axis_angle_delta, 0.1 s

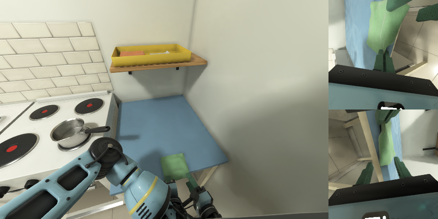R 331 -132 800, 91 28 -30, 29 8 95, 56. L 335 -32 813, 81 6 -58, -57 -11 -81, 4. Base. Head -3 40. Camera 154 -5 1402, 76 -4 -64, -5 -100 0

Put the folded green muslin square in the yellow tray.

right position: 0.5 0.2 -0.3; rotation: 0.12 -0.97 -0.19 7.6
left position: 0.0 0.0 0.0; gripper: 0.0
base: 0.0 0.0 0.0
